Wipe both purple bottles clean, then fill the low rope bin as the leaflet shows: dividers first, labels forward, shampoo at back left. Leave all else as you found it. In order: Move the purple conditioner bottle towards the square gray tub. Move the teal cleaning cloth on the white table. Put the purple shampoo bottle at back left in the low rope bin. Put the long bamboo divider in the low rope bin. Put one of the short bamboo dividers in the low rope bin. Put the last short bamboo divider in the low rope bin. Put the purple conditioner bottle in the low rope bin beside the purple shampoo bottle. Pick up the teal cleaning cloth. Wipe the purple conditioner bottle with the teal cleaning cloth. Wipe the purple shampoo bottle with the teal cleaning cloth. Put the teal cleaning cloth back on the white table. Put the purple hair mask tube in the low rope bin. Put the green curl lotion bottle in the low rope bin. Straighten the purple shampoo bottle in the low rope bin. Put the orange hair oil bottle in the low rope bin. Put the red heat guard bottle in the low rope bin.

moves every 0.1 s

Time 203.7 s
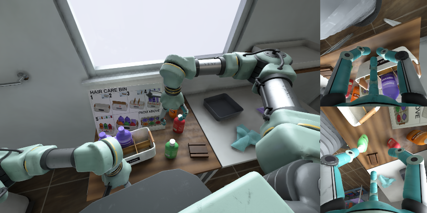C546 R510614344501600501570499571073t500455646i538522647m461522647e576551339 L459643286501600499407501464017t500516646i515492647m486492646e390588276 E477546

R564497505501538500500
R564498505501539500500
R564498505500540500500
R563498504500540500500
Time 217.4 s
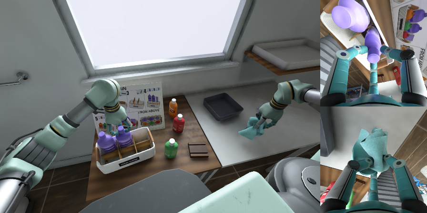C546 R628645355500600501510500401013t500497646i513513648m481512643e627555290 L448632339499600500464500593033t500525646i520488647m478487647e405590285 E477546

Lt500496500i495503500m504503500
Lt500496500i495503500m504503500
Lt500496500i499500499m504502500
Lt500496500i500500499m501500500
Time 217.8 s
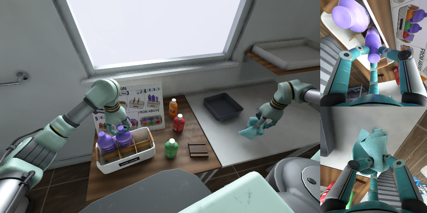C546 R628645355500600501510500401013t500497646i513513648m481512643e627555290 L448632339499600500464500593025t500521646i517490647m481490647e405590285 E477546

L499499499t500494497i489506494m510505495
Lt500486493i477513487m520512488
L499498499t500483491i474515484m524514485
L499497498501500499500i476514485
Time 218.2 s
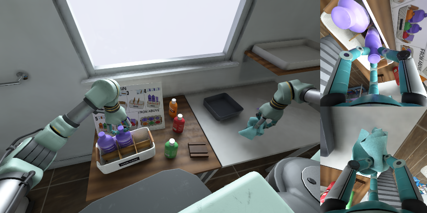C546 R628645355500600500510500401013t500497646i513513648m481512643e627555290 L448632339499600499464500593021t500519646i515491646m483491646e405590285 E477546

L499492498i477513486
L499484498e499492504
L499471498t500481489i475515483m525514483e497481508
L499457498t500478488i472517480m528515481
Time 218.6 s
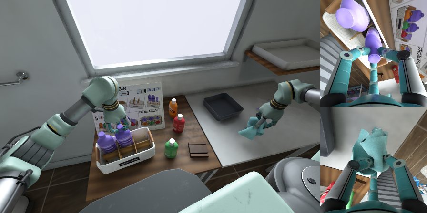C546 R628645355500600500510500401013t500497646i513513648m481512643e627555290 L448628339500600500464500593021t500519646i515491646m483491646e404588286 E477546

L499448498t500476486i469518477m531517478
L499443499
L500443498
L499443498e495444508
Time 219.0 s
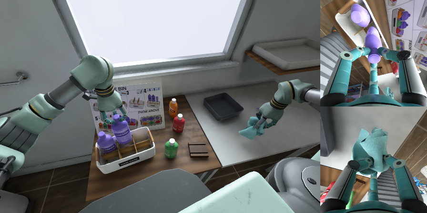C546 R628645355500600501510500401013t500497646i513513648m481512643e627555290 L448609339500600501464499593021t500519645i514491646m483491646e400570290 E477546

L499450498
L499468498
hold
L499496498
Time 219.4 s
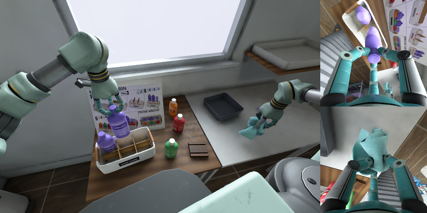C546 R628645355500600501510500401013t500497646i513513648m481512643e627555290 L448597339500600500464500593020t500519645i514491646m483491646e399558291 E477546

hold
hold
R478491497493504503500 L501492496500483500500i470519477
R456485496487508507500 L503487494500467500500
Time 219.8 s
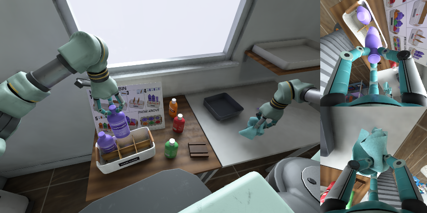C546 R627644354500600498509498400013t500497646i513513648m481512643e627555290 L448596338500600500459500591020t500519645i514491646m483491646e399557290 E477546

R439481495483511510500 L504483493500455500500
R437480494481511510500i463473469 L503483493500453500500
R437480494481511510500 L503482493500453500500e500472498
R437480494481511510500 L504482493500453500500e502472498
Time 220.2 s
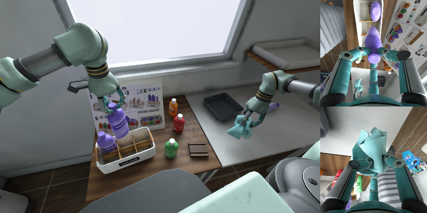C546 R605638352486596478497477403013t500497646i513513649m482512643e622556299 L449591336500600500417500555020t500519645i515491646m484491646e398545289 E477546

R438481494481511510500 L504482493500452499500
R437482494481511511500e478502533 L504482493500452500500
R437481494481512511500e477503531 L504482492500452500500
R438480494481512511500 L504482492500453500500
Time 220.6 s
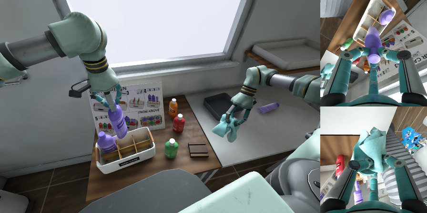C546 R582632350470586459489454412012t500498646i513513649m482512643e615557309 L451585335500600500400500499020t500519645i515491646m484491646e398534288 E477546

R438481493481511510500 L504482492500453499500
R438482493481511510500 L504482493500453499500
R438482493481511510500 L503482493500452500500
R438481493481512511500 L504482493500452500500
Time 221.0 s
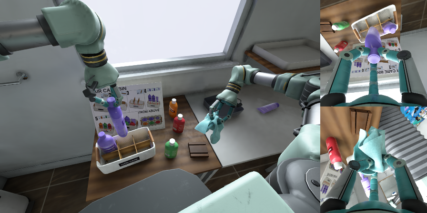C546 R559625348454570445484433427012t500498646i514513649m482512643e609560317 L453580333500600501417501444020t500519645i515491646m484491646e400522285 E477546

R438482493482512511500 L504482492500452500500
R437482493482512511500t500526482 L504482492500453500500
R437482493481512510500 L504482492500453500500
R437482492481512510500i461473468 L504482493500453500500i471519478m530518478
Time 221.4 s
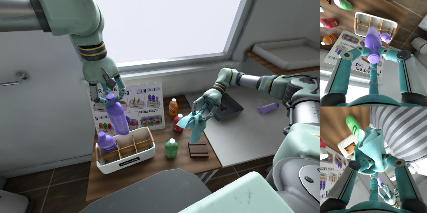C546 R536618346438550439485417447012t500499646i514513649m483512643e602564322 L454574330500600500463500407020t500519645i515491646m484491646e404509280 E477546

R438482492481511510500e480514513 L503482493500453500500
R438482492482512511500m518487488 L503482493501452500500e515475490
R438482492482512511500 L504482493501452500500e516476489
R437482492481512511500 L504484493501455499500e514480491
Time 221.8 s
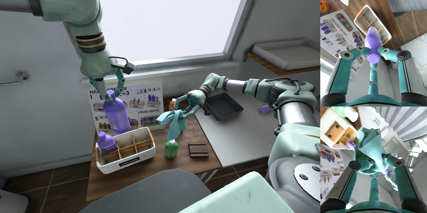C546 R514612344425527440491405469012t500499646i515513650m483513643e596570326 L456569329500600501522501402021t500519645i515492646m484491646e409499276 E477546

R437482492481512510500i460473467 L503488494500469499500e510488495
R437482492481512510500m518486488
R437483491482512510500t500525482 L499497498500496500500
R441483492483511510500
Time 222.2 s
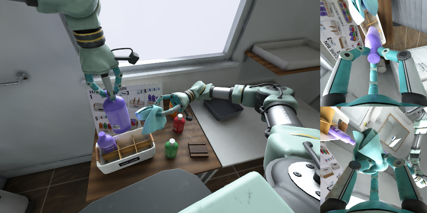C546 R491605342415503447500400493012t500499646i515512650m483513643e589577329 L457566328500600501547501412021t500519645i515492646m484491646e411495274 E477546

R459488494488508507500
R480493496494505503500
Rm518486488
hold
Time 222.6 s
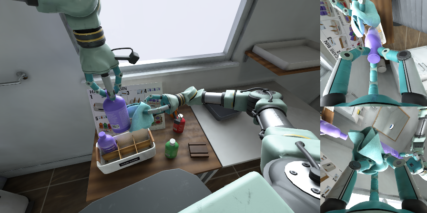C546 R480602341412493453506400504012t500500645i515512650m483513643e586581329 L457566328500600501547501412021t500519645i515492646m484491646e411495274 E477546

hold
hold
hold
L498499498
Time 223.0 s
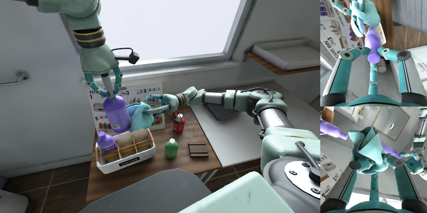C546 R480602341412493453506400504012t500500645i515512650m483513643e586581329 L457566328500600501547501412021t500519645i515492646m484491646e411495274 E477546

L498499498
hold
hold
hold
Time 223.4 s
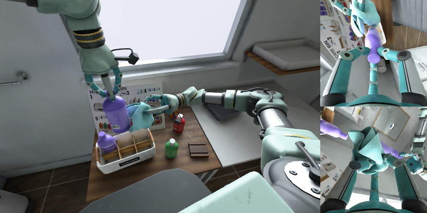C546 R480602341412493453506400504012t500500645i515512650m483513643e586581329 L457566328500600501547501412021t500519645i515492646m484491646e411495274 E477546

R482496488 L500497497500501500500
R465496478 L500497497500502499500
R454507471
R456523474 L498498497500502499500
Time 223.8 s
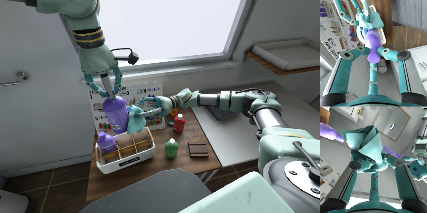C546 R471602335412493453506400503012t500500645i515512650m483513643e581584330 L457566328501600501546500411021t500519645i515492646m484491646e410496274 E477546

R470541482 L499498497500505500500
R485546490 L500498498500510500500
R496516496e490509500 L502498498500514499500t500476486m528519480
R500476498e502486506 L502497499500515499500
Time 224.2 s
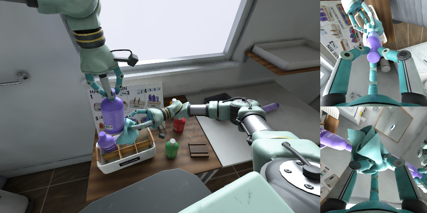C546 R464616331412493453506400504012t500500645i515512650m483513643e575593330 L457566327501600501536500407021t500519645i516492647m485490645e410497275 E477546

R502445500 L500497498501514499500
R503443500 L499498497501514499500
R500478498 L499499497500515499500
R495520496 L500499497500515499500
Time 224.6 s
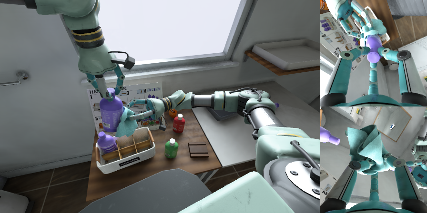C546 R464600331412493453506400503012t500500645i515512650m483513643e579583332 L457566327501600501519501402021t500519646i516492647m485491645e408499275 E477546

R493551496 L501499499500515499500
R495555497 L501498499500514499500i469519476m527519480
R497519497 L500498499500515499500
R499477497 L500497497500515499500
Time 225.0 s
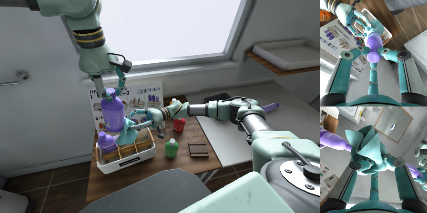C546 R463615331412493453506400504012t500500645i515512650m483513643e574592330 L457566327501600501501501400021t500519645i516492647m484491645e407501276 E477546

R501446499 L500497497500515499500
R503444499 L500497496500514499500
R500479498 L500498498500514499500
R495521496 L499499498500514499500
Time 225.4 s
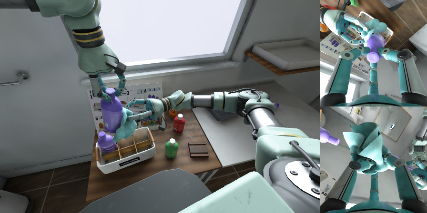C546 R464600331412493453506400503012t500500645i515512650m483513643e578584332 L457566327501600500482500402021t500519645i516492647m484491645e406504278 E477546

R492551495 L500499499500515499500
R493554496 L499499499500515499500
R496519496 L500498499500515499500
R498477497 L500497498500514499500t500475485i468518475m526519481
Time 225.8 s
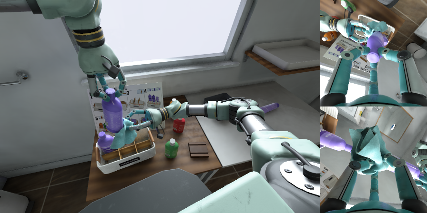C546 R462615330412493453506400504012t500500645i515512650m483513643e573593330 L457566327501600499464500407021t500519645i516492647m484491645e405506279 E477546

R501447498 L500497497501514499500
R503444499e510468510 L500498496501514500500
R500479497 L500499497500515500500
R495521496 L500498499500516499500t501477487i470521475m529520478
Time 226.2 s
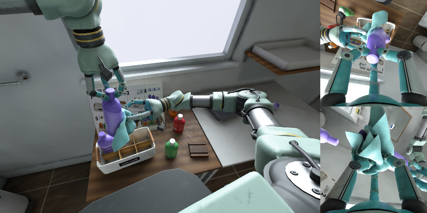C546 R462600331412493453506400503012t500500645i515512650m483513643e577584333 L457566327501600499448500414021t500517644i514490647m483491646e404508280 E477546

R492551495 L499498500500521499500
R492554496 L499498499500526499500
R495519496 L499498498501529499500
R498477497 L500498497501531499500
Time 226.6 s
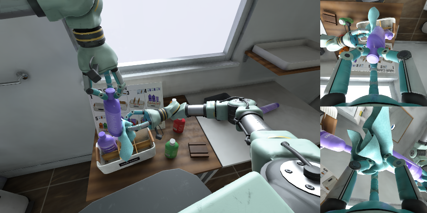C546 R460615329412493453506400504012t500500645i515512650m483513643e572593330 L457566327501600498425500433021t500518644i514490647m483491646e403512281 E477546

R502446499 L500497497501531499500
R505443499 L500497497500531500500
R502479499 L500498498500531500500
R498520497 L500499499500531500500
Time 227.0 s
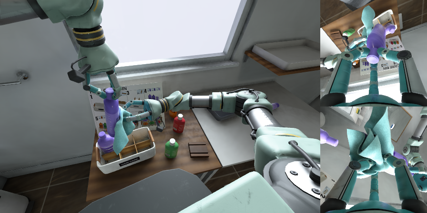C546 R462600330412493453506400503012t500500645i515512650m483513643e577584333 L457566327500600498406499467021t500518644i514490647m482491646e403516284 E477546

R495551497 L499499499500532499500t500478487i471522475m531518477
R497554497 L499498499500532499500e499520508
R500520498 L499498498500531499500
R503477499 L500498498500530499500
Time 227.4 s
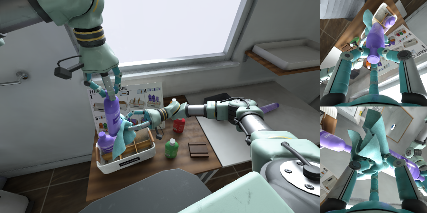C546 R461615329412493453506400504012t500500645i515512650m483513643e573593330 L457566327500600497400500506021t500518644i514490646m482491647e403522286 E477546

R506447502 L500497497501528499500
R508441502500500500500 L500498497501525499500
R506457501 L500498498501517500500
L500499498500508500500
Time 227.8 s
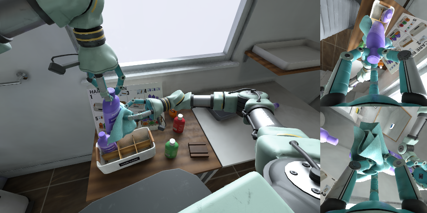C546 R463598331412493454506400503011t500500645i515512650m483513643e578583332 L456566327499600498407500536021t500518644i513490646m482492647e402525288 E477546

Lt500478488i472523476m532517476
hold
hold
L500498498
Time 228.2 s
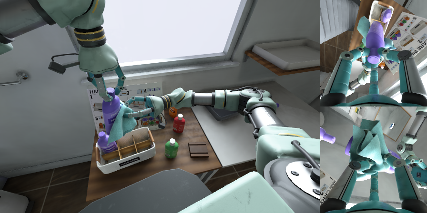C546 R464596331412493453506400504011t500500645i515512650m483513643e579582332 L456566327498600498408499538020t500518644i514491646m482492646e403525287 E477546

hold
hold
R496521497 L500498498500508499500i473523476m533516476
R494543496 L500498498500516499500e501504502
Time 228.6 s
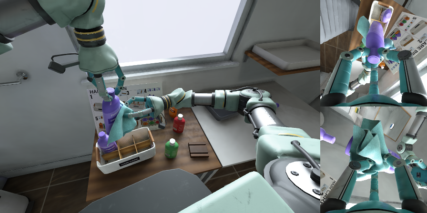C546 R464597331412493453506400504011t500500645i515512650m483513643e578583332 L456566327498600498408499540020t500518644i514491646m482491647e403526288 E477546

R494560495 L500498499500522499500
R497556496 L500498499500523499500e501502501
R499520497e491509499 L500498498500523499500
R501478498e503486506 L500498498501523499500e500503501
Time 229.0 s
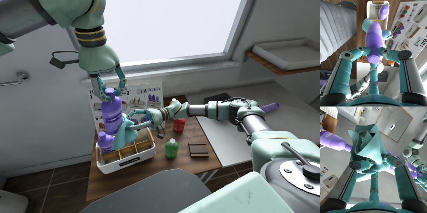C546 R463615330412492453506400504011t500500645i515512650m483513643e574593329 L456566327498600497423500564020t500519645i514492646m483491646e403526288 E477546

R504446501 L500497497501524499500e499502500
R506444501 L500498498501524499500
R502479499 L500498498500524499500e500500500
R496521496 L500499499500524499500i472521478
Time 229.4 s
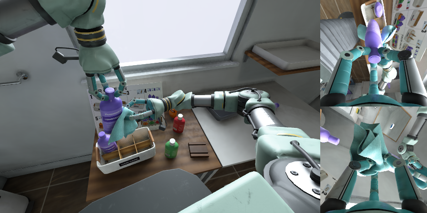C546 R464600331412493453506400503011t500500645i515512650m483513643e578583332 L456566327498600498445500584021t500519645i515493646m484491646e403526288 E477546

R493551495 L499498499500523499500e500502501
R494555496 L499498499500523499500e499502500
R496520497 L500498498500523499500
R499478497 L500498498500524499500e500503501
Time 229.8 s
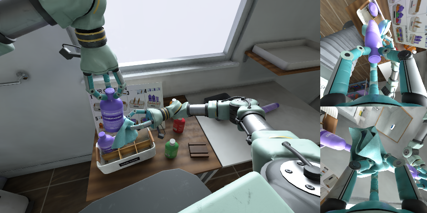C546 R463615330412492453506400504011t500500645i515512650m483513643e574592330 L456566327497600498472501596021t500520645i515493646m484491646e403526288 E477546

R502447499 L500497497500524499500e499503500
R507440501 L500497497501525499500
R519453508 L500498498500533498500i472519478m530518476e500506502
R531468516 L500499499500542498500e500505502
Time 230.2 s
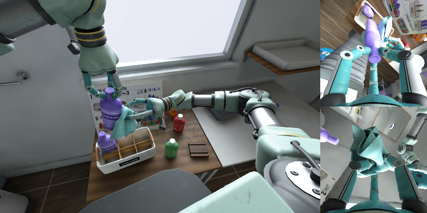C546 R466597332412493453506400503011t500500646i515512650m483513643e580582332 L456566327497600500504501600021t500520645i515493646m484491646e403526288 E477546

R538479521 L500499499500548498500e499504501
R538483520 L500499499500550499500e499504501
R525484511 L499498499500550499500i471519477m529517478e499504501
R511485503 L499497498500547500500e501504502
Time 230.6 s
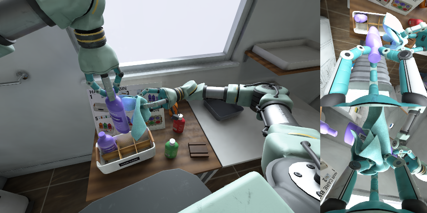C546 R478591339412493454506400504011t500500645i515512650m483513643e588576330 L456566327498600501561501580020t500520645i516494646m485491645e402527288 E477546

R501489498 L499497498500533500500
R498494498 Lt500475487m527518479
hold
Li470517478
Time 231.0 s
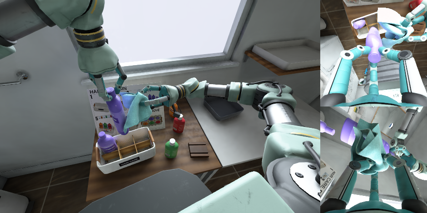C546 R479588339412493453506400504011t500500645i515512650m483513643e589575330 L456566328498600501581501559021t500521646i516494646m485492645e402528288 E477546

L500498498
hold
hold
R499499497
